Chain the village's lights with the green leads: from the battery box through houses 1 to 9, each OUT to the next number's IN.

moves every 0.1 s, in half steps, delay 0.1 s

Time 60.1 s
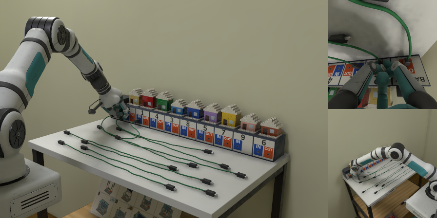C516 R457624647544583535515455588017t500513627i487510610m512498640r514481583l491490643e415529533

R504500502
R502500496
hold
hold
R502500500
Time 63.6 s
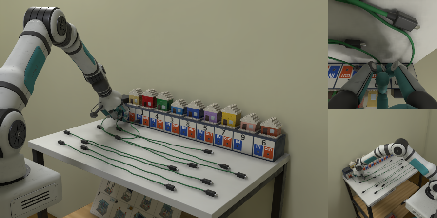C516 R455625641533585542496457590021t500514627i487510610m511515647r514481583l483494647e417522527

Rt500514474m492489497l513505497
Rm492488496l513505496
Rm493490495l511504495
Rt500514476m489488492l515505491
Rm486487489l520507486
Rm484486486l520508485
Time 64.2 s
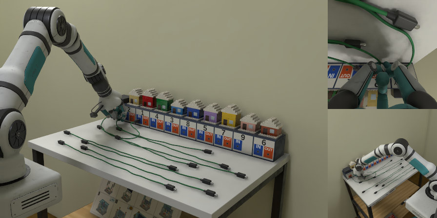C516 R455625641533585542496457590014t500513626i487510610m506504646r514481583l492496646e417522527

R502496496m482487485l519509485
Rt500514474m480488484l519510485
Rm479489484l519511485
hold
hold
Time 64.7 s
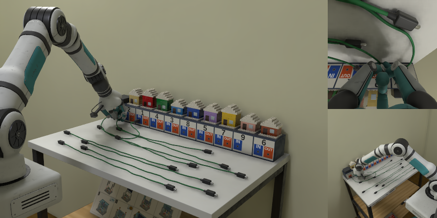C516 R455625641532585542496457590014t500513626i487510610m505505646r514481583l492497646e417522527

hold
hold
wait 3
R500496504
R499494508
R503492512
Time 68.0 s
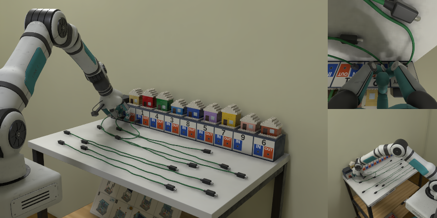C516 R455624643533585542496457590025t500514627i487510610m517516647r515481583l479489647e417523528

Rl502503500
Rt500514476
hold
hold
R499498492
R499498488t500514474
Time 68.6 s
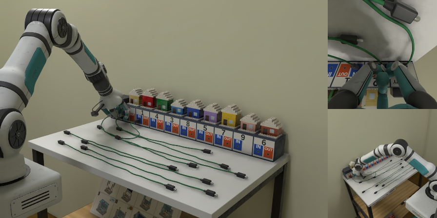C516 R455624643533585542496457590021t500513626i487510610m511515647r515481583l483494647e417523528

R497500488
R497500492
Rt500515476
R500498496
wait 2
R502500496t500514474
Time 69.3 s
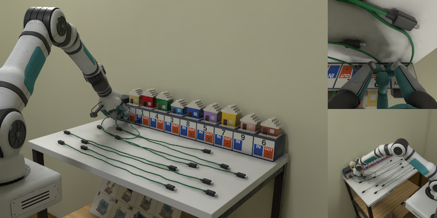C516 R454625641533585542496457590022t500514627i487510610m511515647r515481583l483494647e417522527

R504504496
R504504496
Rt500514476
hold
hold
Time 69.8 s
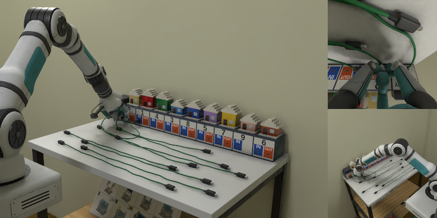C516 R455626641533585542496457590021t500513626i487510610m511515647r515481583l483494647e417522527

Rm492489497l513504497
Rt500515474
Rm491489496l513504496
Rm490488494l508503497
Rt500514476m488489492l511505494
Rm486488489l514506491
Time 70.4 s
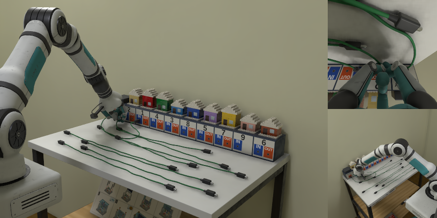C516 R455626641533585542496457590013t500514626i487510609m505504645r515481583l494497645e417522527

Rm492495494l515507489
Rm495498496l510505492
Rt500514474m496499497l504503497
Rl501501499
Rm495498497l501501499
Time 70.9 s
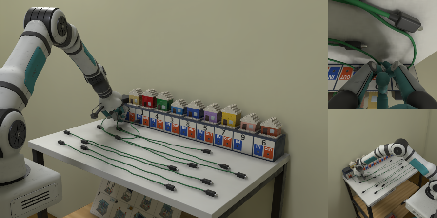C516 R455626641533585542496457590013t500513626i487510609m505503645r515481583l497498643e417522527

Rt500514476m494498497
Rm504508501l491498502
Rm505510501l490497501
Rm506509501l490497501
Rt500514474m506509500l489496502
Rm506508501l494498502
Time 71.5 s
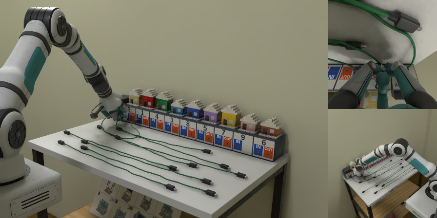C516 R455626641533585542496457590020t500513626i487510609m511512644r515481583l486495645e417522527

Rm502503502
Rt500515476m499500502
hold
Rm498499500
hold
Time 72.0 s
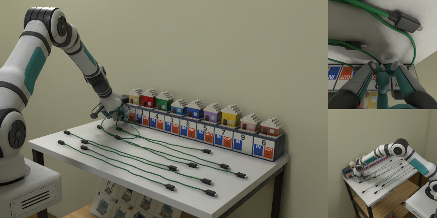C516 R455626641533585542496457590022t500513626i487510609m511515646r515481583l482494646e417522527

Rt500514474m499500500
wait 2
R498492500t500514476i493497484
R496484500
R498482500
R500484498
Rt500515474
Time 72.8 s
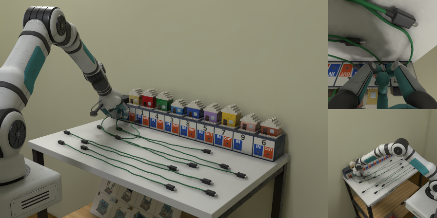C516 R454623642533585542496457590021t500513626i487510609m511515646r515481583l482494646e417522527

hold
R500498498
Rt500514476
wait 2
R502500496
R502502496t500514474
R502502496
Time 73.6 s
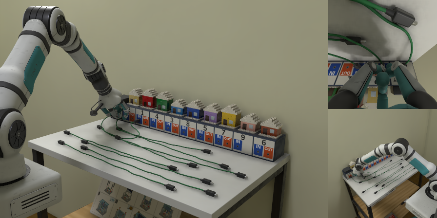C516 R455623641533585542496457590021t500513627i487510609m511515646r515481583l482494646e417522527

R502502498
Rt500515476
hold
hold
Rm493490498l511504498
Rt500514474
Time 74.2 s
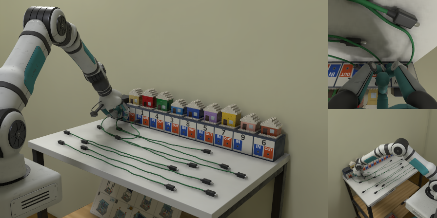C516 R455624641533585542496457590021t500514627i487510609m511515646r515481583l483494646e417522527

Rm492489497l512504497
Rm491488494l511504496
Rt500514476m489488492l514506493
Rm486488489l516507491
Rm482487486l518509488
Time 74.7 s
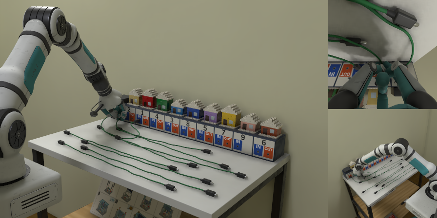C516 R455624641533585542496457590015t500513626i487509609m507505646r515481583l492496647e417522527

Rm480488485l519511485
Rt500514474m478489484l519512485
Rm477491484l518513485
R502498498
hold
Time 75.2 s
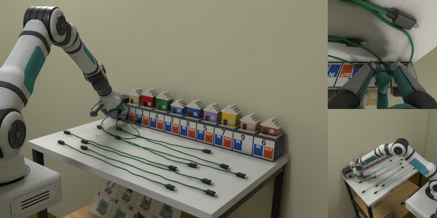C516 R454624641532585542496457590015t500513626i487509609m506506646r515481583l492497647e417522527

hold
R502498504
R503498508
R505496511
R510492513
R514492516
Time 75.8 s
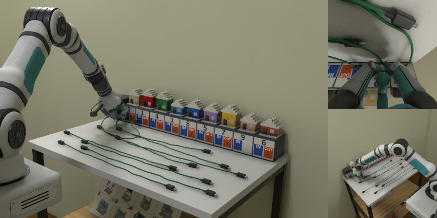C516 R454625642532585542496457590015t500513626i487509609m507505646r515481583l492496647e417523528

R518494518t500515476m490496494l508508493
R518494518m484496491l510513490
R516494516m479496489l510518489
Rm477494486l513520486
Rm475492485l515521485
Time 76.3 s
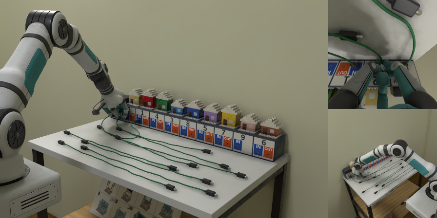C516 R456624644532585541496458591016t500514626i487509609m511500644r515481583l496490644e418525529

R509498505t500514473
R504498498
R499500492
R499500490
R499500494
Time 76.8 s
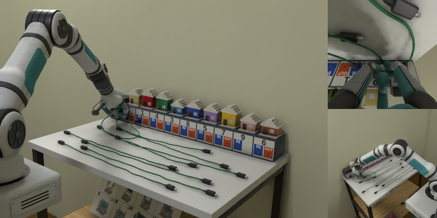C516 R455624643532585542496457590015t500514626i487510609m508504646r515481583l494494645e417523528

R502498498
hold
hold
Rm506509501l490497501
Rt500515476
Rm507509501l490496501
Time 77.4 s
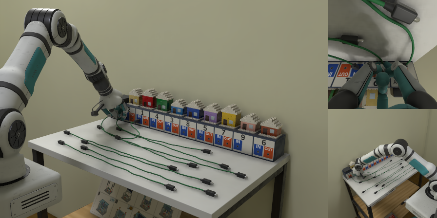C516 R455624643532585542496457590018t500513626i487509609m510509646r515481583l489495645e417523528

Rm506509500l490496500
Rm502505500l496499500
Rt500515474m499501500l499501500
Rm497499501l501502501
Rl502502501
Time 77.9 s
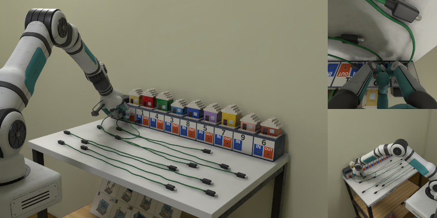C516 R455624643533585542496457590024t500514626i487510609m514516646r515481583l481493646e417523528

Rt500514477
Rm498499500
Rt500514476m499499500
hold
R499496494t500514475
R490484483t500514474
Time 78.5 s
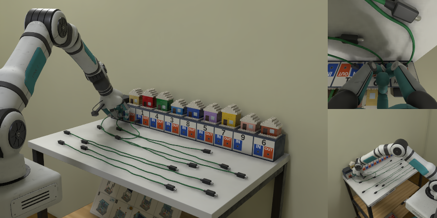C516 R455624643533585542496457590021t500514626i487510609m511515647r515481583l483494647e417523528

R486472467500502500500
R508468447500516500500t500514476
R540476429500530500500
R571486419500540500500
R591494417500546500500
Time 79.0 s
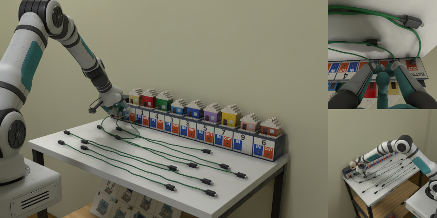C516 R459619631538585537509457590021t500514626i487509609m511515647r515481583l483494647e416516521

R599500416500550500500t500514475
R599498418500550500500t500515474
R599498418500550500500
R601498418500552500500t500514476
R601498418498552500500
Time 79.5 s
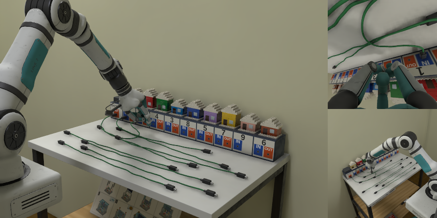C516 R489619606551585514552457574021t500514626i487509609m511515647r515481583l483494647e425513515

R601498418498550500500
R601498420500550500500
R601498418500550498500t500514475
R601498418500550498500t500515474
R599500420500548500500
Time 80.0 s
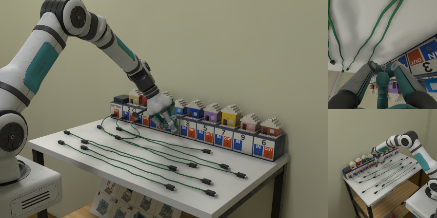C516 R513619586552585492577457547021t500513626i487509609m511515647r515481583l483494647e434515514

R592498427500544500500t500514476
R579498436498538500500
R557498453500528500500
R539498469500518498500
R518498484500508498500t500514475
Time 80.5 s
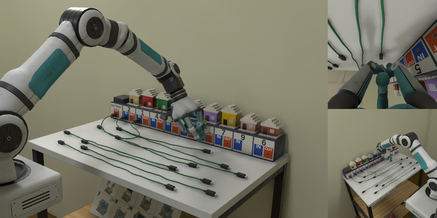C516 R534619569546585475589458517021t500514626i487509609m511515647r515481583l483494647e446522513

R505498493t500515474
R500498498500500500500
Rt500514476
hold
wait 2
Rt500514475
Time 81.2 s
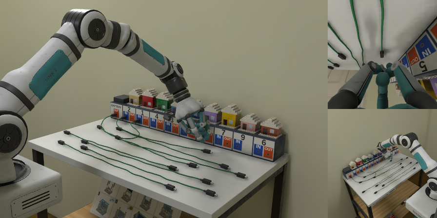C516 R535619568545585473589457516021t500513627i487510609m511515647r515481583l483494647e447523513

R498500498t500515474
hold
Rt500514476
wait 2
R502520496
R505540493t500514475
R509546491t500515474
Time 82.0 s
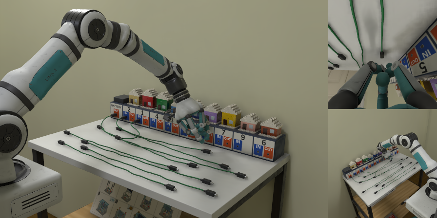C516 R535620568546585474589457516021t500513627i487509609m511515647r515481583l483494647e448523514

R511536493
R507520493t500514476
hold
hold
hold
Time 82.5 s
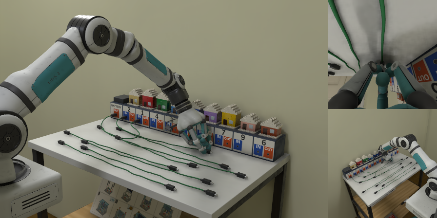C516 R537629567545585473589457516021t500514626i487509609m511515647r515481583l483494647e450527515

Rt500514475
Rt500515474m500501500
hold
Rt500514476
Rm494491499l510503499
Rm488482487l520507487
Rm488482487l510503499
R500500498t500514475m487483486l520507486
Rt500515473m484486485l519509485
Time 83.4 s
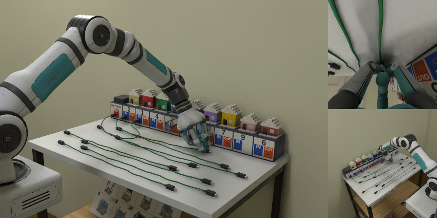C516 R537628567546585473589457516016t500513626i487509609m509506644r515481583l489495647e450527515

Rm482488485l519509485
Rt500514476
hold
hold
hold
R500482498500494500500
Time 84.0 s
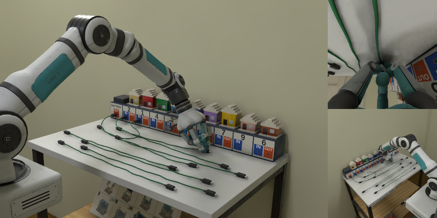C516 R537628567546585473589457516016t500514626i487509609m508506643r515481583l490495645e450527515

R498462498500486500500
R492448501500470500500
R484452504500454500500
R472468515500442500500
R459488527500436500500
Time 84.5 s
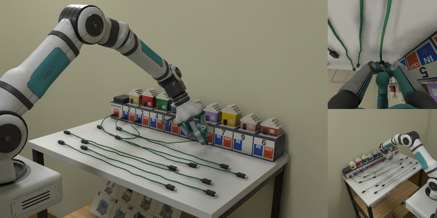C516 R535619568551585486582457539016t500514626i487509609m507506643r515481583l490493645e444516508

R450500536500436500500
R443502543502436500500
R428500555502436500500
R411498565502440500500
R400498574500450500500
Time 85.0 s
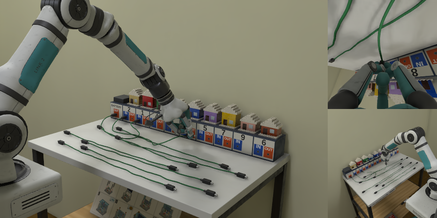C516 R522619580551585515550457575016t500514626i487509609m507506643r515481583l490493645e437509503

R396498577502460498500
R394500577502464500500
R394500577502464500500
R394498579502464500500
R398500578502466500500
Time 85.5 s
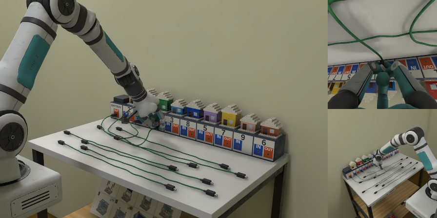C516 R493619601543584534516456588016t500513626i487509609m507506643r515481583l490493645e428507506

R418508574502472500500
R444518569502478500500
R476522553502486500500
R500520534
R506512515
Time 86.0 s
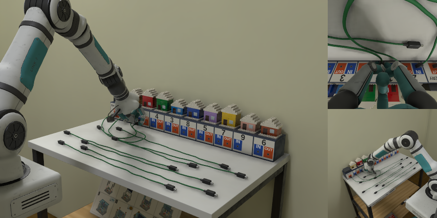C516 R475622621535583544495455589016t500514626i487509609m507506643r515481583l490493645e424512515

hold
hold
hold
hold
hold
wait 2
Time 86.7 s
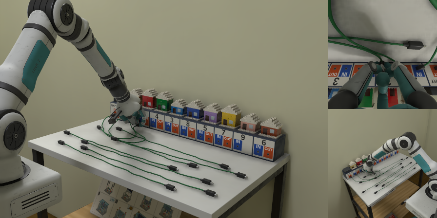C516 R475624623534583544495455589016t500513627i487509609m507506643r515481583l490493645e425514517

R502496498
hold
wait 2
R505496505500508500500
R510494513500514500500
R510496515
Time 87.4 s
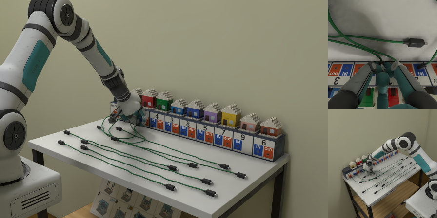C516 R477624625537583542499455589016t500514626i487509609m507506643r515481583l490493645e425515518

R509498511
R509496509
R509498509
R509498509
R509498509
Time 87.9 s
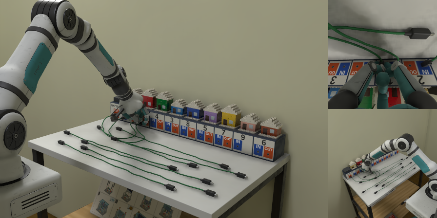C516 R479624628537583542500455589016t500514626i487509609m508505643r515481583l491492645e426517520

R511498509
R511498509
R509500507
hold
R504500500
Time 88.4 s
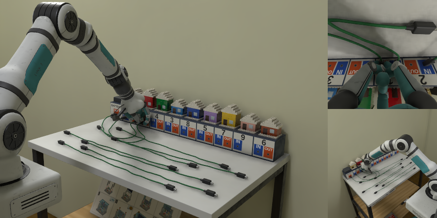C516 R480624630537583542500455589016t500514626i487509609m509504642r515481583l492490644e426519522

R499500494
hold
hold
hold
Rt500514475m506509500l490497500
Rt500515474
